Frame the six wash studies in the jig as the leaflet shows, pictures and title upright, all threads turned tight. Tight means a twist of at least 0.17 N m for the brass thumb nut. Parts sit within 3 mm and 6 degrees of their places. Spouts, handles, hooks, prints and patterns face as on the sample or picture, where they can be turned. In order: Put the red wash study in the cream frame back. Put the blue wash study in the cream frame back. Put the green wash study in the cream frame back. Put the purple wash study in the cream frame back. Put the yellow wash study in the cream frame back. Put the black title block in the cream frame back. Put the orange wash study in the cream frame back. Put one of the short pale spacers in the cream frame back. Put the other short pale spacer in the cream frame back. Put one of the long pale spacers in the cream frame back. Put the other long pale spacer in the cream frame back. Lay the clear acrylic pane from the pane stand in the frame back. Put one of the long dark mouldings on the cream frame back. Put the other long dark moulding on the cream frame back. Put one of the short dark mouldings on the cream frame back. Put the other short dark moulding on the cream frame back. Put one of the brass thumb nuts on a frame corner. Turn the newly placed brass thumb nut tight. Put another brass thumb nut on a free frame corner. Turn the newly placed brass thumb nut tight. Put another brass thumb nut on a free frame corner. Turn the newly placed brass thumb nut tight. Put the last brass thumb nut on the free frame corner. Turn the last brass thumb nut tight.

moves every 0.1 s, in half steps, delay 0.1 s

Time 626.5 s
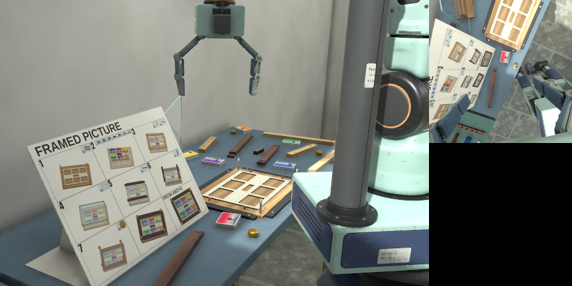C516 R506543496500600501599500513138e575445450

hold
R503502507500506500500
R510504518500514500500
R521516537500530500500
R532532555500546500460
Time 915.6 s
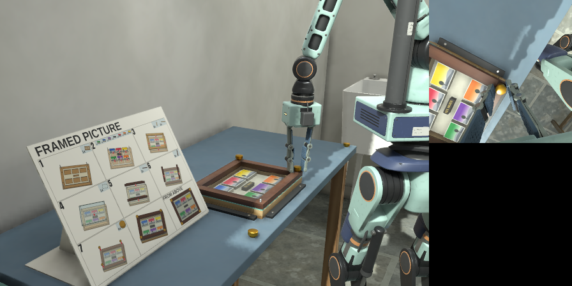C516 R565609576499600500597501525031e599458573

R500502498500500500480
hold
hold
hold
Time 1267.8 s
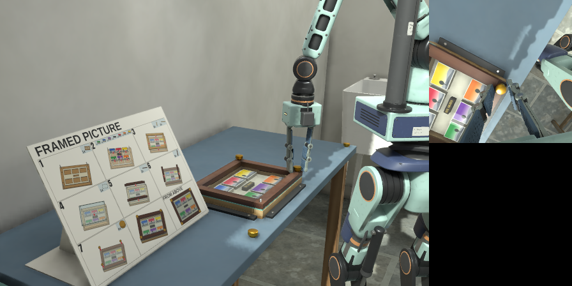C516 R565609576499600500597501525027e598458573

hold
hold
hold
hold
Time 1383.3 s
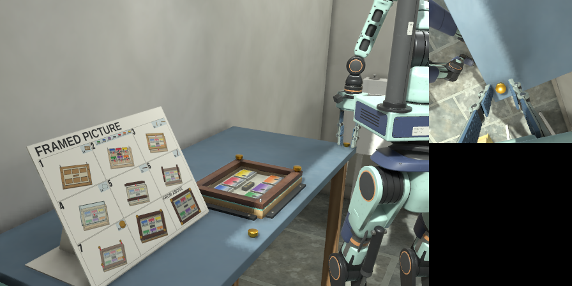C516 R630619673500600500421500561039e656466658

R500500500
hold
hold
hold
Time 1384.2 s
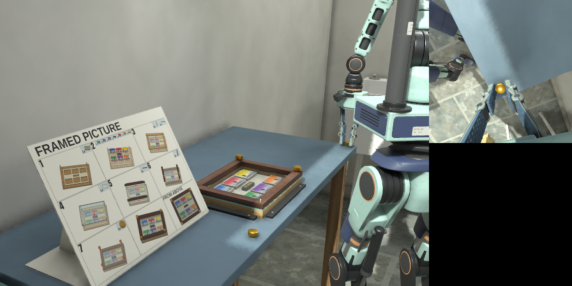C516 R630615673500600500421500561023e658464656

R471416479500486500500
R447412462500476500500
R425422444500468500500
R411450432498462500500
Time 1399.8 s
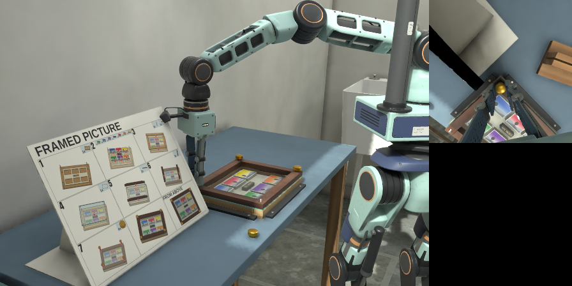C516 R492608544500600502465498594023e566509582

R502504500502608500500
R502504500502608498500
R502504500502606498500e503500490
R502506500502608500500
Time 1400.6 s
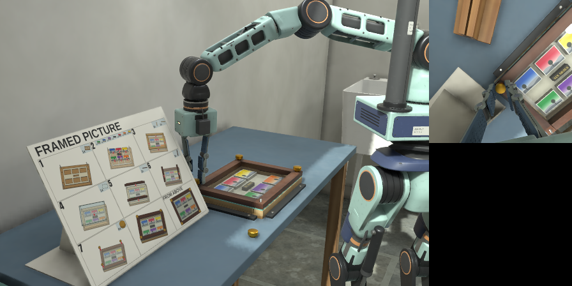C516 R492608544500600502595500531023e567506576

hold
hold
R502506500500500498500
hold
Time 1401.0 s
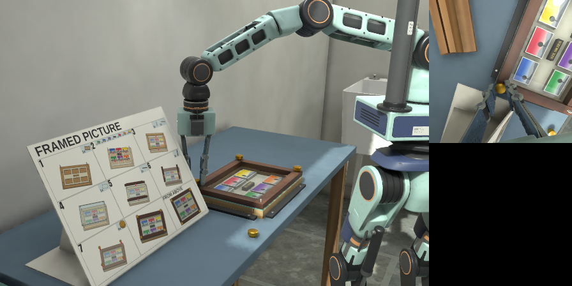C516 R492608544500600502599500513023e567506576

hold
R500500500500500500500
hold
hold
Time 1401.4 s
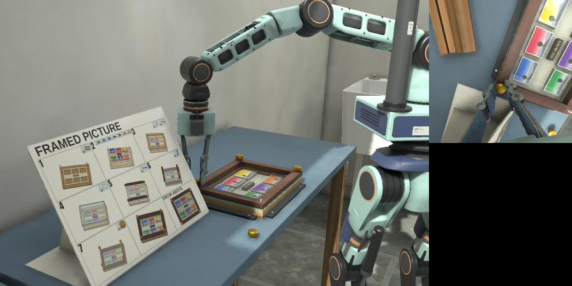C516 R492608544500600502599500512023e567505576

hold
R500500500500500500510
R500500500500500500509
hold
hold
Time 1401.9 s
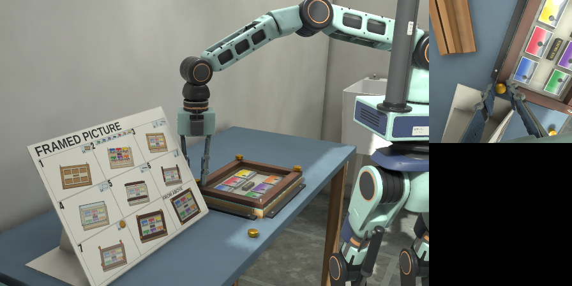C516 R492608544500600502599500512032e567506576

R500500500500496500500
R502502500500458500500
R504504501500412498500
R504504501500386498500
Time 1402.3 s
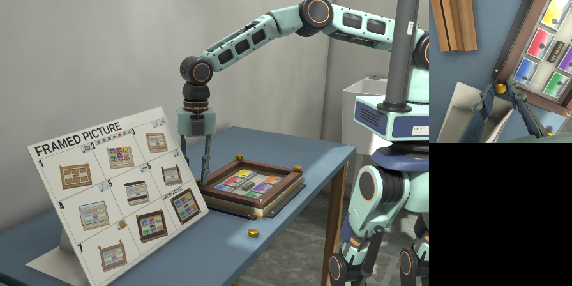C516 R492608545500600502594500534032e567506577

R500502500500382500500
R500500502498382500500
R500500500498382500500
R500500500500382500500
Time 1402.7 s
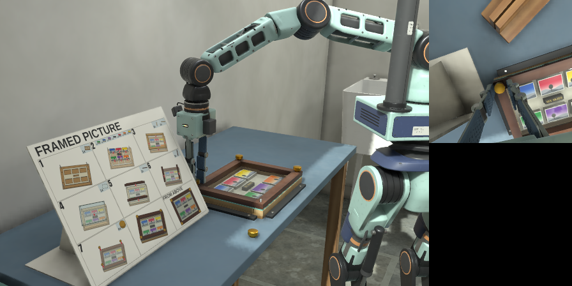C516 R492608545500600502534498594032e566508580

R500500500500380500500
R500498500500382500500
R500498500498382500500e493514519
R500500500498380500500
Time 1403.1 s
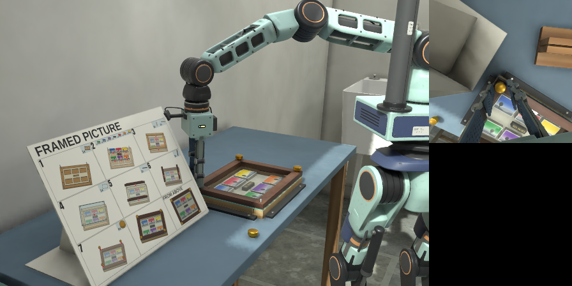C516 R493608545500600502447498585032e565509583

R498500502500384500500
R500500500500382500500
R500500498500382500500
R500500500500382500500
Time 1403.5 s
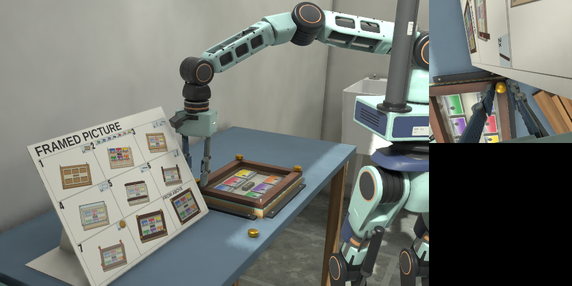C516 R492608545500600502401500513032e565512586

R500500500500382500500
R500500500500380500500
R500500500500382500500e496514512
R498498500500380500500
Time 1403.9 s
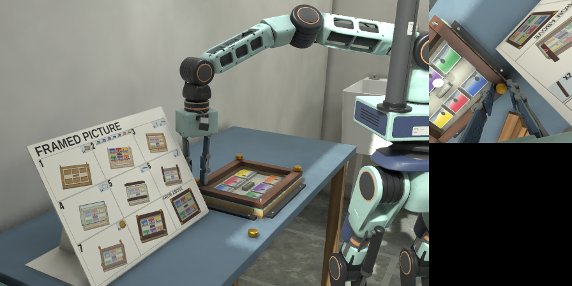C516 R493608545500600502428501430032e564514588

R496500499498386500480
R498500498500420500500
R500500500500468500500
hold
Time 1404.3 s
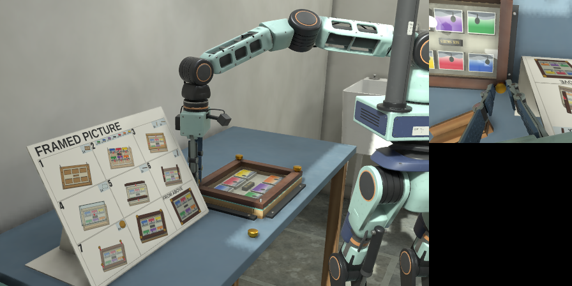C516 R492608545500600502488502401023e564516589

hold
hold
hold
hold
R500500500500544500500
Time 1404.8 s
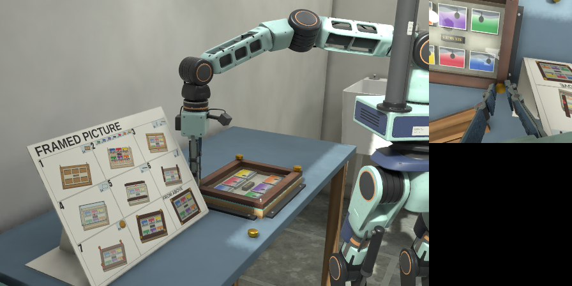C516 R492608545500600502488502401023e564516589

R500500500500590500500
R500500498500606500500e501494494
R500500498500608500500
R500500500500610500500
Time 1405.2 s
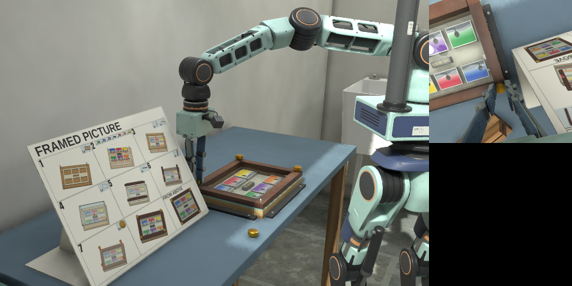C516 R492608545500600502432501427023e564514587

R500500500500608500500
R500502498502606500500
R500502498502608500500e503496492
R500502498500608500500
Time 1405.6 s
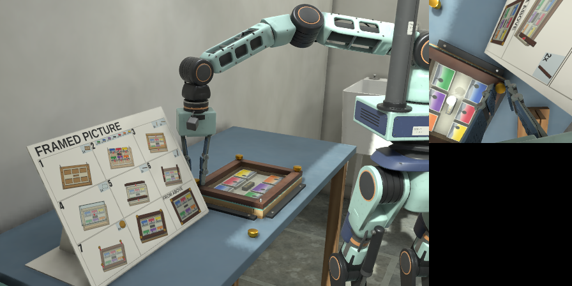C516 R492608545500600502400500499023e565512585

R500502500500608500500
R500502500500608500500
R500502500500608500500
R500502500500608500500
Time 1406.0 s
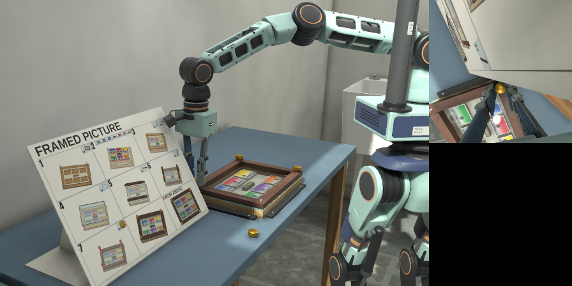C516 R492608545500600502431498572023e565510583

R500502500500606500500
R500504500502608500500
R500504500502608500500
R500504500502608500500e503496492
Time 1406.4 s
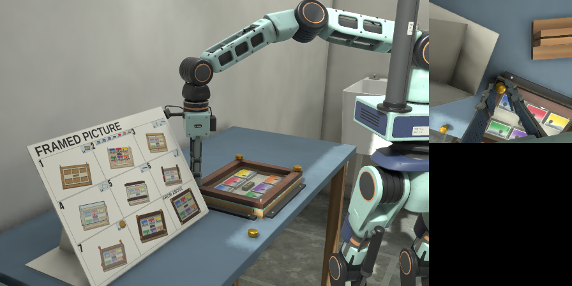C516 R492608544500600502504498600023e566508580

R502504500502608500500
R502504500502606500500
R502504500502608500500
R502506502502608500500
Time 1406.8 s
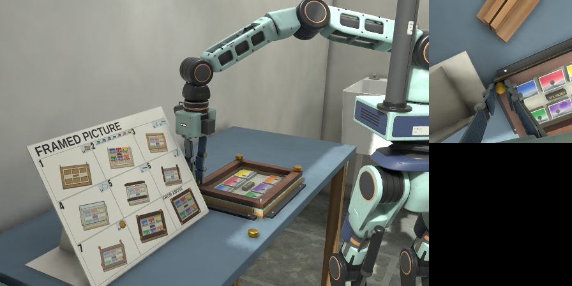C516 R492608544499600502575499566023e567506578

R502506502500602498500
R502506502500562498500
R502506502502522500500
hold
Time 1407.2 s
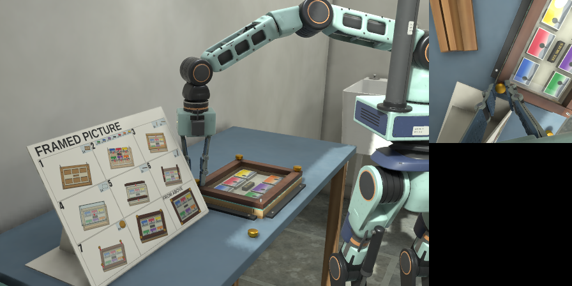C516 R492608544500600502599500513023e567506575

hold
R500500500500500500500
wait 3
R500500500500500500510
R500500500500500500509
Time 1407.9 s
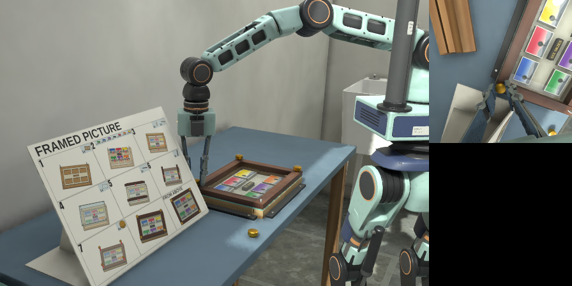C516 R492608544499600502599500512023e567506575

hold
hold
R500500500500496500500
R502502502500458498500
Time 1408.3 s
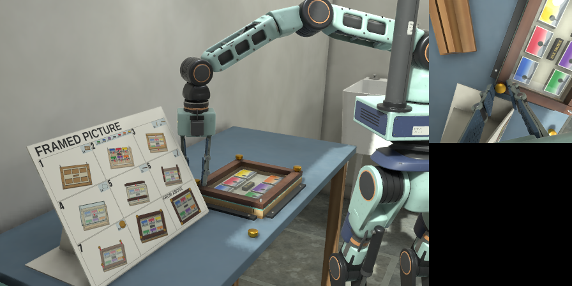C516 R492608544499600502599500513032e567506575

R504504503500412498500
R502504502500386500500
R500500500498382500500
R500500500498382500500
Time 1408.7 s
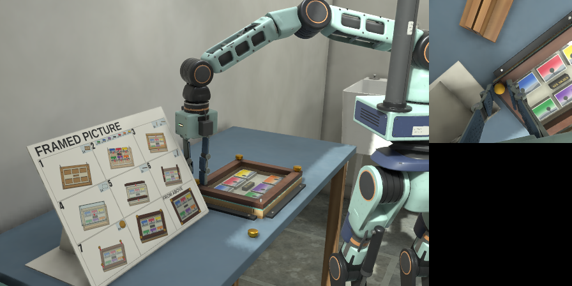C516 R492609545500600502563498578032e566507578

R500500500500380500500
R500500500500382500500
R500498500500380500500
R500500500498382500500
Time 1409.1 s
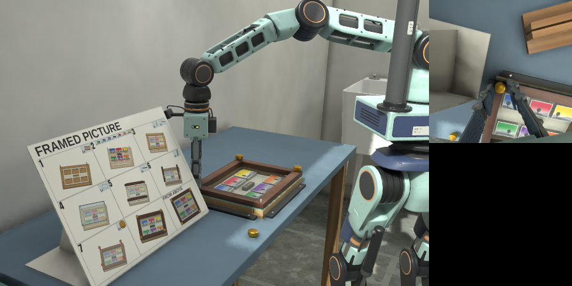C516 R492609545500600502478498598032e566508581

R500500500498382500500e493514517
R498500500500380500500
R500498500500382500500
R500498500500382500500
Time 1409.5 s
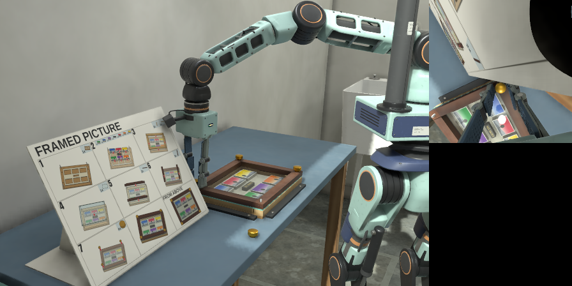C516 R492609545500600502411499545032e565510584

R500500500500380500500
R500500500500382500500
R500500500500380500500e496516516
R500500500500382500500
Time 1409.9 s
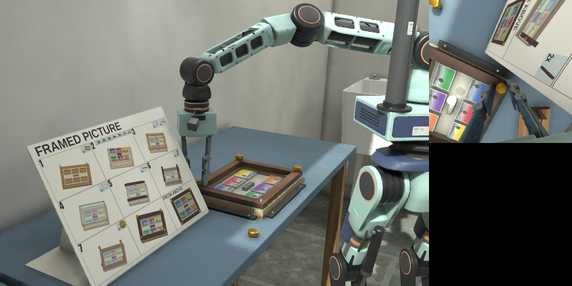C516 R493609545500600502409501458032e564513587

R498500500500382500500
R498500500500384500500
R498500500500384500480
R498500500500420500500
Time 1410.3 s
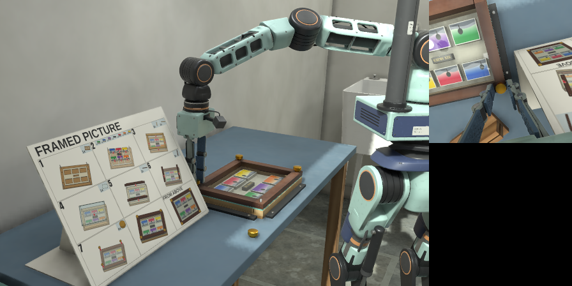C516 R492609545500600502475502403029e564515589

R498500500500470500500
R500500500
hold
hold
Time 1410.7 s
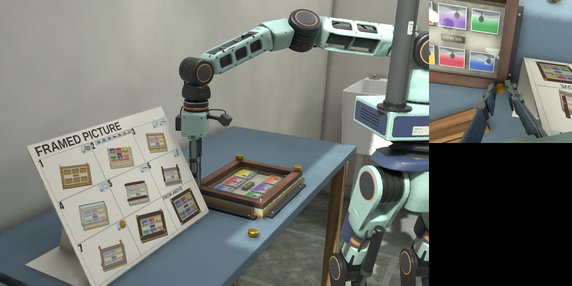C516 R492609545500600502489502401023e564516589

R500500500500546500500
R500500500500590500500
R500502500500606500500e502496498
R500502500500606500500
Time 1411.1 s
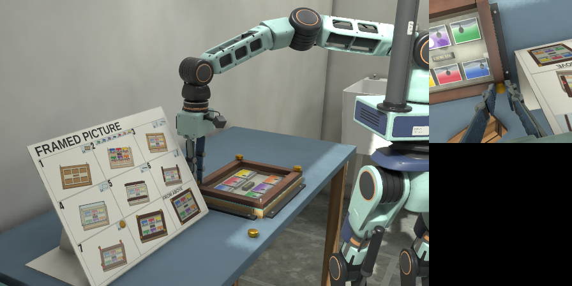C516 R492609545500600502440502420023e564515588

R500502500500608500500
R500502500500610500500
R500502500500608500500
R500502500500608500500
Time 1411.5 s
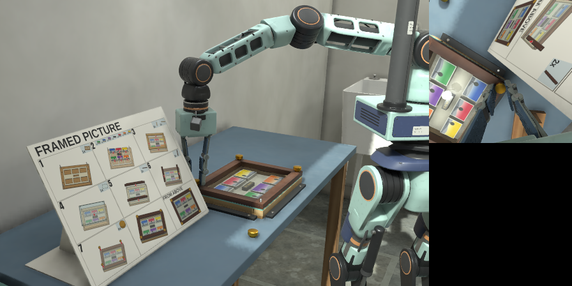C516 R492609545500600502401500489023e565512586

R500502500502608500500
R500502500502608500500e501496492
R500504500502606500500
R500504500500608500500
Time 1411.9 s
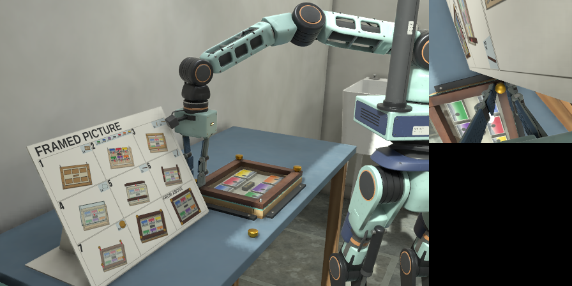C516 R492608545500600502424499565023e565511584

R500504500500608500500
R502504500502608500500
R502504500502608500500
R502504500502606500500
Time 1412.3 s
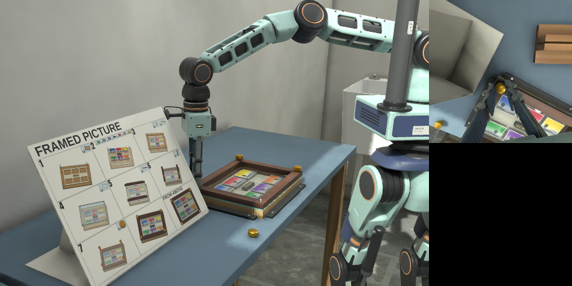C516 R492608545500600502495498600023e566509581

R502504500502606500500
R502506500502606500500
R502506500502608500500e501498490
R502506500502608498500
